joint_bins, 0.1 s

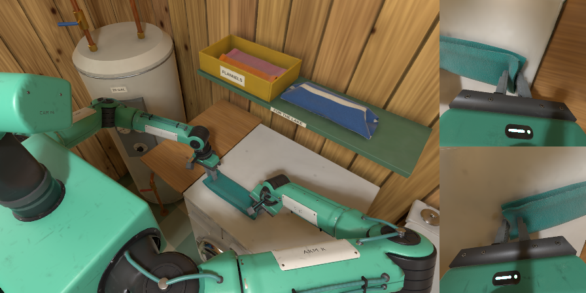R joints 89 50 -124 111 -98 45 -113, 498 -222 18, 3 25 -97, 11 96 25, 20. L joints 64 26 -90 97 72 -68 64, 529 12 18, -3 -26 -97, 12 96 -26, 21. Torso joints 728. Base. Camera 52 -377 899, 54 39 -75, 56 -83 -3

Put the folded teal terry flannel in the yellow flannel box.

128 127 128 128 128 128 128 38 128 128 128 128 128 128 128 39 128 128 128 128
